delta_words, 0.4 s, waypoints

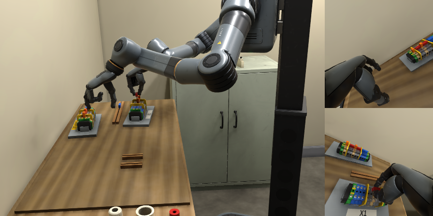R -134 416 1431, 0 100 1, -90 -1 44, 0, tips 16 33 123, 24 53 124, 6 45 64, -14 43 57. L -237 373 1132, -1 100 0, 99 1 15, 46, tips 16 -3 123, 27 -89 125, 6 -44 74, -13 -40 66. Base. Camera 546, -1 33 94, 100 5 0

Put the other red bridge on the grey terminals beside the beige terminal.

R right 1 down 12 away 1 tipaway 0t502503500i500496499m500500501r500499501 L left 1 open 1t500500500i500500500m500500500r500500500 B500500500
